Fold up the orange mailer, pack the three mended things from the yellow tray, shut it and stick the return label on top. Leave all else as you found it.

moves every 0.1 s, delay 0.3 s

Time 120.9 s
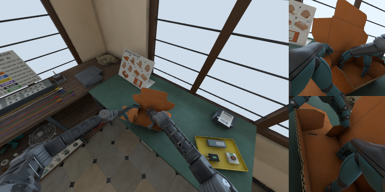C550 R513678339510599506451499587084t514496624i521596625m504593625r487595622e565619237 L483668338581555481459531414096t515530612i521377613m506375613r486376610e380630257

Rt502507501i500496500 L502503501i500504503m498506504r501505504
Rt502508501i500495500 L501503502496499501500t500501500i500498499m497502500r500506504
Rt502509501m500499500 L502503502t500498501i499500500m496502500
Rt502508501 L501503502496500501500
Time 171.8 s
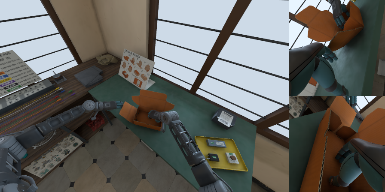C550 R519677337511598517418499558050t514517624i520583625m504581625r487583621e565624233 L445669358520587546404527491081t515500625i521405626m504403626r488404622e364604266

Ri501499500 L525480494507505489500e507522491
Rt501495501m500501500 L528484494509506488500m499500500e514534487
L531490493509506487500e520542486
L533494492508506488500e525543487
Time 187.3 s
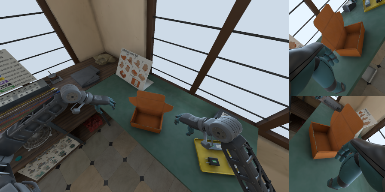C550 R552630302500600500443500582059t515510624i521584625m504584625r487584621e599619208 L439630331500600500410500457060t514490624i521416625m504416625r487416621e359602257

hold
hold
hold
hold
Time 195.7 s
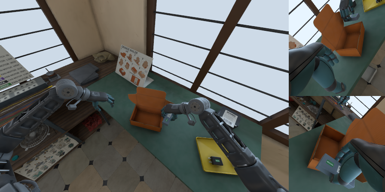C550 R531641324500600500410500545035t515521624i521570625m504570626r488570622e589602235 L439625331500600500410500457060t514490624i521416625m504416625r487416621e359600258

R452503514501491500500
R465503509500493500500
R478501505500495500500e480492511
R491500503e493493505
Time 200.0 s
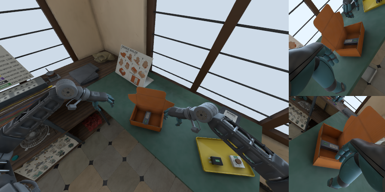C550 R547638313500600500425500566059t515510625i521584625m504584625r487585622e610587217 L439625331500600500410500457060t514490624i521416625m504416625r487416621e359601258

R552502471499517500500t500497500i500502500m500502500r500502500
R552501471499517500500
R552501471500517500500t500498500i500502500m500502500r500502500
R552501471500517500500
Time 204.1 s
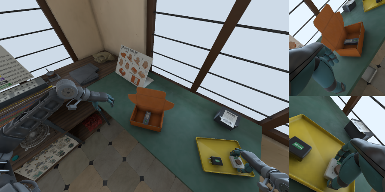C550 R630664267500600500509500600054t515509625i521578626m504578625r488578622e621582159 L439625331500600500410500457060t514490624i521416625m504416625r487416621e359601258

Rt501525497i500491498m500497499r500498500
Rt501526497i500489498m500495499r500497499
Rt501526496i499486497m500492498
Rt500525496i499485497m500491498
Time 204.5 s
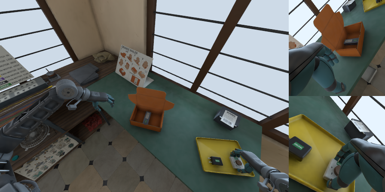C550 R630664267500600500509500600052t516509625i521576626m504576625r487576622e621582159 L439625331500600500410500457060t514490624i521416625m504416625r487416621e359601258

hold
hold
R497483502
R491467504
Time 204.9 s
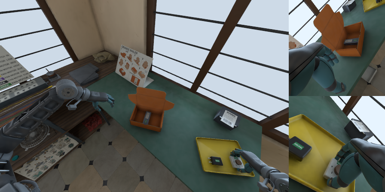C550 R630664267500600500509500600050t516510625i521576625m503576625r487576622e621582159 L439625331500600500410500457060t514490624i521416625m504416625r487416621e359601258

R478459511500501500500
R465464516
R455468523500501500500
R453474526500502500500
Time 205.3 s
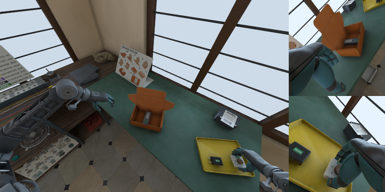C550 R627656268500600500509500600050t516510625i521576625m503576625r487576621e621580158 L439625331500600500410500457060t514490624i521416625m504416625r487416621e359601258

R451482529t499525496m501492498e504504532
R451490531500502501500e503506539
R450495532500502501500e501508544
R450499532500502500500
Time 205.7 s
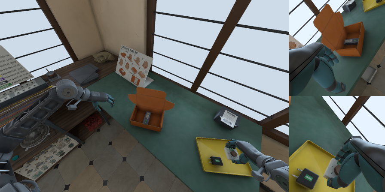C550 R610644277500600500512500599050t516510625i521576625m503576625r487576621e622580166 L439625331500600500410500457060t514490624i521416625m504416625r487416621e359601258

R450499533500502500500
R450499533500502500500
R450498533500502500500
R449499533500502500500e484508553
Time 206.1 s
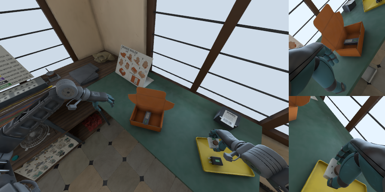C550 R589642290500600500515500599050t516510625i521576625m504576625r487576621e621584185 L439625331500600500410500457060t514490624i521416625m504416625r487416621e359600258

R450499533500502500500t498525496e481506552
R450499533500502500500e476507552
R450499532500502500500e472508550
R449499531500502500500e469505548
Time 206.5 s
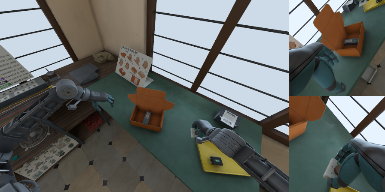C550 R569642304500600500518500598050t516510625i521576625m504576625r487576621e615588206 L439625331500600500410500457060t514490624i521416625m504416625r487416621e359600258

R448499529500502500500e465505546
R446501527500502500500e463505542
R444502523e461503539
R444503519500501500500e459501536
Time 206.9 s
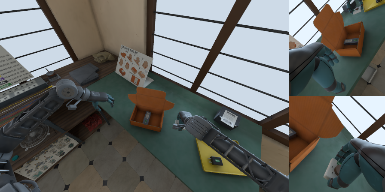C550 R548641317500600500521500598050t514510624i521576625m504576625r487576621e602591226 L439625331500600500410500457060t514490624i521416625m504416625r487416621e359600258

R443502517
R443502516501501500500
R442503516501501500500
R443504515500501500500
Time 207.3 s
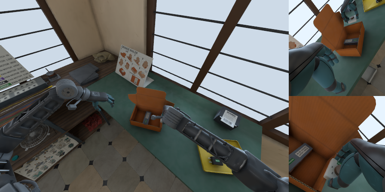C550 R526642325500600499523501597050t514510624i521576625m504576625r487576621e586592241 L439625331500600500410500457060t514490624i521416625m504416625r487416621e359600258

R445503515e449499520
R450503513500501501500e452497516
R463502510t501526496
R476501506
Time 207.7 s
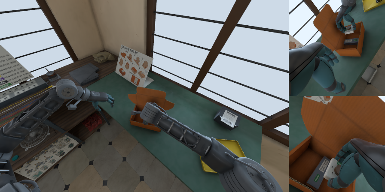C550 R502643332500600500524500597050t514510624i521576625m504576625r487576621e565593250 L439625331500600500410500457060t514490624i521416625m504416625r487416621e359600258

R489501503
hold
hold
hold
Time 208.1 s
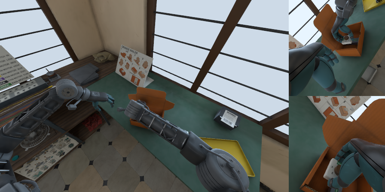C550 R488644335500600500525500597050t515510625i521576625m504576625r487576621e554593253 L439625331500600500410500457060t514490624i521416625m504416625r487416621e359600258

hold
R500504503
R501510505
R500522504
R500531501
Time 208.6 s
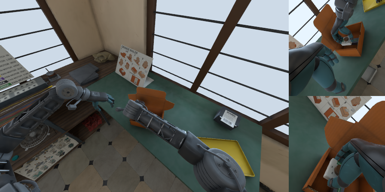C550 R488644336500600500525500597050t515510625i521576625m504576625r487576621e553593253 L439625331500600500410500457060t514490624i521416625m504416625r487416621e359601258

R500537499
R500536500e493513497
R500529500e493509498
R500519500
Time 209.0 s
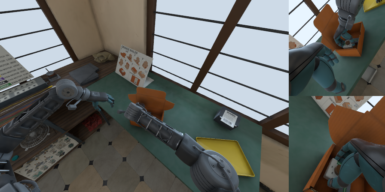C550 R488656337500600500525500597050t515510625i521576625m504576625r487576621e551598252 L439625331500600500410500457060t514490624i521416625m504416625r487416621e359601258

R500510500
hold
hold
Rt501520498i500490499m500495499r501498500
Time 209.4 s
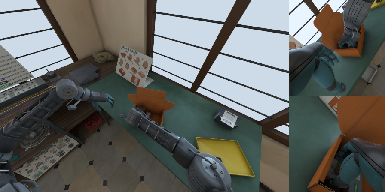C550 R488664337500600500524500597050t515510625i521575625m504576625r487576621e549601251 L439625331500600500410500457060t514490624i521416625m504416625r487416621e359601258

Rt500507500i500497500m500498500r500499500
Rt500499500i500501500m500501500r500501500
Rt500497500i500503500m500503500r500503500
Rt500496500i500505500m500505500r500506500
Rt500493500i500512500m500512500r500511500
Rt500497500
Rt500501500m500510500r500506500
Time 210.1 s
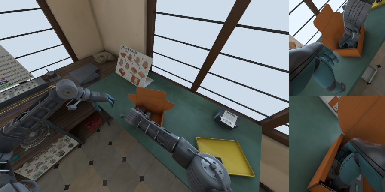C550 R488665337500600500525500597057t515506625i521578625m504578625r487579621e549601251 L439625331500600500410500457060t514490624i521416625m504416625r487416621e359601258

R501497500i500501500
R501484500m501500500
R501469500m500498500
R507457498
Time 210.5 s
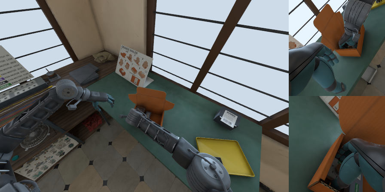C550 R488665337500600500525500597070t515504625i521589625m504590625r487588622e549601251 L439625331500600500410500457060t514490624i521416625m504416625r487416621e359601258

R517455494m499500500e527480502
R533465487t500505500i500497500m500499500
R547479482500499499500t500499500i501500500m501500500
R555488479t500505500i500497500m500498500
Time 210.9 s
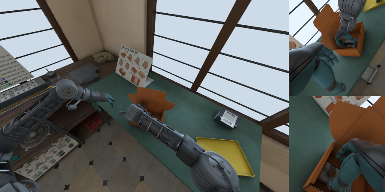C550 R491650336499600500525500597068t515505625i521588625m504589625r487588622e556595252 L439625331500600500410500457060t514490624i521416625m504416625r487416621e359601258

R556489479t500499500i500501500m500498500r500499500e554495478
R555489480499499500500e551493475
R555489479499498500500t500499500i500499500e549493471
R554490477i500499500e547494467
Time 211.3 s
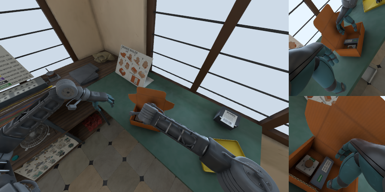C550 R511642328500600501524499597063t515508625i521586625m504587625r487588622e577593246 L439625331500600500410500457060t514490624i521416625m504416625r487416621e359601258

R553492475500499500500i500499500r500499500e544494464
R552494472500499500500t500504500i500498500m500498500e542496459
R551496469500498500500t500499500i501500500m500500501e539494456
R549500465499498500500t500503500i500497500m500499500
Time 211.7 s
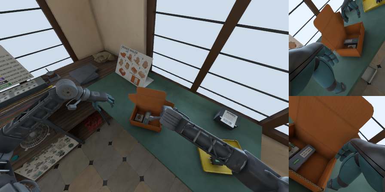C550 R533638319500600500522500598064t515507625i521586625m504587625r487587622e596590233 L439625331500600500410500457060t514490624i521416625m504416625r487416621e359601258

R548501463499498499500t500500499i500499500r500499500
R546502462500498500500i500501500
R546501463500498500500t500499500i500501500
R547502463500498500500e521489442
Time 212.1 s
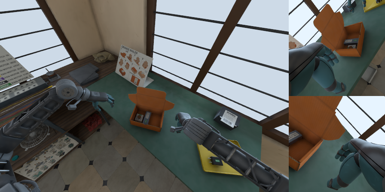C550 R554638305500600500519500598060t515510625i521584625m504585625r487586622e612589213 L439625331500600500410500457060t514490624i521416625m504416625r487416621e359601258

R547501463499497500500m500499500r500499500e516486443
R547501463t500501500e512486441
R546501463500498500500e507487440
R546502463500498500500t500506500i500497500m500499500
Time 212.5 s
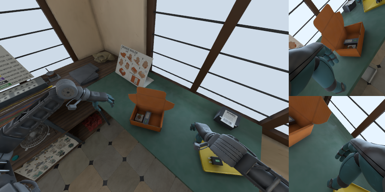C550 R573638290500600500516500599061t515508624i521585625m504585625r487586622e621585190 L439625331500600500410500457060t514490624i521416625m504416625r487416621e359601258

R546502464500498500500t500501500i500499500
R541502468500498500500
R533501474t500498500
R519500485
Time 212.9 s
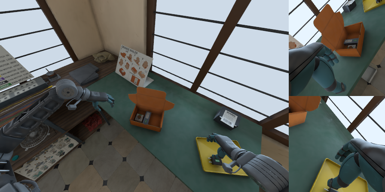C550 R592639275500600500513500599057t515512624i521583625m504584625r487585622e622580166 L439625331500600500410500457060t514490624i521416625m504416625r487416621e359601258

hold
hold
hold
hold
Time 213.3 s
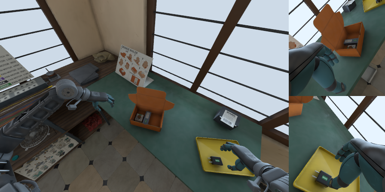C550 R601639268500600500512500599058t515510624i521583625m504584625r487585622e620577156 L439625331500600500410500457060t514490624i521416625m504416625r487416621e359601258

R500507500500499499500
R500516500
R499531499500498500500
R500541499500498501500
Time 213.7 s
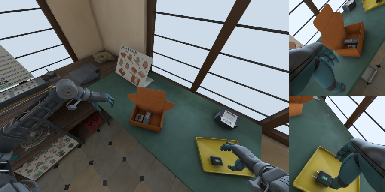C550 R601640268500600500511500599058t515510624i521583625m504584625r487585622e620577156 L439625331500600500410500457060t514490624i521416625m504416625r487416621e359601258

R500544499500498500500
R500540499500498500500
R499531499
R500522500
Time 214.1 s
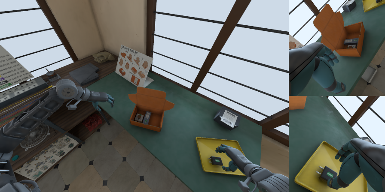C550 R601654268500600500509500600058t515510624i521584625m504584625r487585622e621581159 L439625331500600500410500457060t514490624i521416625m504416625r487416621e359601258

R500511500
R500504500
hold
Rt500505500i500495500m500495500r500495500
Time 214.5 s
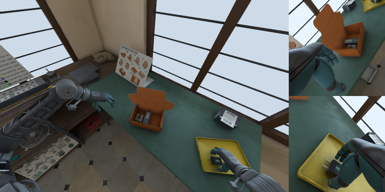C550 R600664267500600500507500600058t515510624i521584625m504584625r487585622e621584161 L439625331500600500410500457060t514490624i521416625m504416625r487416621e359601258

hold
Ri500495500m500495500r500495500
Rt500504500i500495500m500495500r500495500
Rt500504500i500495500m500495500r500495500
Rt500504500i500495500m500495500r500495500
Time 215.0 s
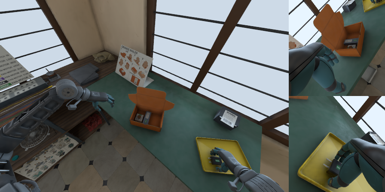C550 R600664267500600500507500600050t515514624i521579625m504580625r487581622e621584161 L439625331500600500410500457060t514490624i521416625m504416625r487416621e359601258

Rt500504500i500495500m500495500r500495500
Rt500504500i500495500m500495500r500495500
Rt500504500i500494500m500495500r500495500
Ri500498499m500499499r500494500
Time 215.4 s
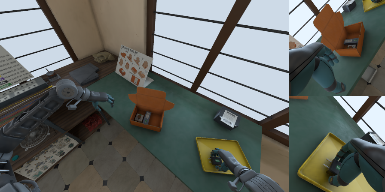C550 R600664267500600500507500600040t515518624i521574626m504574625r487575622e621584161 L439625331500600500410500457060t514490624i521416625m504416625r487416621e359601258

Rt501513498i500494499m500498499
Rt502522494i499490497m500496498r500497499
Rt502525493i499488497m500495498r500497499
Rt501524493i499485496m500493498r501496499
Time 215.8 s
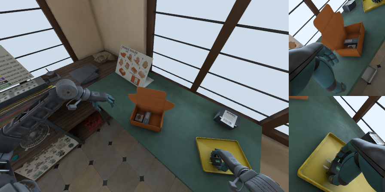C550 R600664267500600500507500600037t515518625i521571625m504571625r487569622e621584161 L439625331500600500410500457060t514490624i521416625m504416625r487416621e359601258

Rt500523494
hold
hold
hold
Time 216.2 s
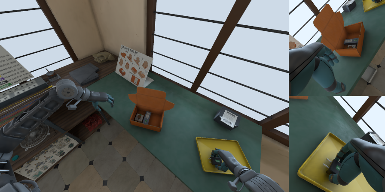C550 R600664267500600500507500600034t516521624i520571625m504570625r488569622e621584161 L439625331500600500410500457060t514490624i521416625m504416625r487416621e359601258

R498483501
R494466504
R485455512500501500500e502491507
R474457520499502500500t499523494e504496520
R465464529500502500500e504501535
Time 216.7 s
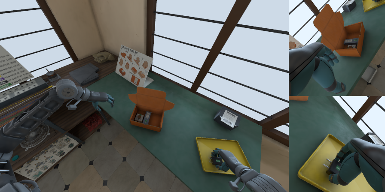C550 R599658268500600500508500600034t516521624i520571625m504570625r488569622e621582160 L439625331500600500410500457060t514490624i521416625m504416625r487416621e359601258

R460474535500502500500
R458486538500503500500
R457494540500503500500
R457497541500503500500
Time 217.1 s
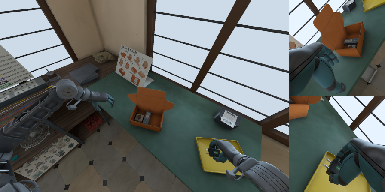C550 R587643279500600500510500599034t516521624i520571625m504570625r488569622e622582172 L439625331500600500410500457060t514490624i521416625m504416625r487416621e359601258

R457498542500503500500e487510560
R457499542500503500500t498523494r500496499e482508560
R457499542500503500500e477506559
R456498541500503500500
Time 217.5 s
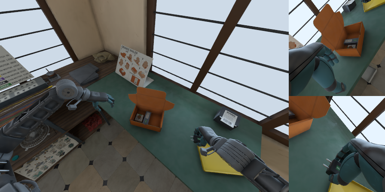C550 R569641295500600500515500599034t516521624i520571625m504570625r488569622e619588196 L439625331500600500410500457060t514490624i521416625m504416625r487416621e359600258

R456498541500503500500
R454500538501503500500
R452501535501503500500
R449503529500503500500e461503541
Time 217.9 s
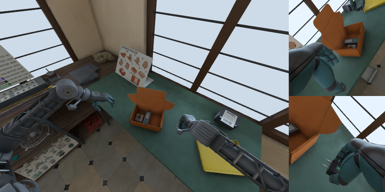C550 R552641312500600499519501598034t515521624i520570625m504570625r487569622e608590219 L439625331500600500410500457060t514490624i521416625m504416625r487416621e359600258

R449504523500503500500e460502537
R454505517e464503529
R462505512501502500500e470504521
R473503507e479502514
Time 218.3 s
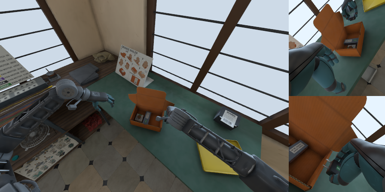C550 R531642324500600499523500597034t515521624i520570625m504570625r487569622e592592236 L439625331500600500410500457060t514490624i521416625m504416625r487416621e359600258

R483502505
R493501502500500500500
hold
hold
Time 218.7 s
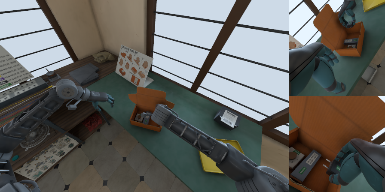C550 R519643328500600500525500597034t515521624i520570625m504570625r487569622e582593243 L439625331500600500410500457060t514490624i521416625m504416625r487416621e359600258

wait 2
R500505501500501500500
R500512501
R500523500500501500500
R500532499
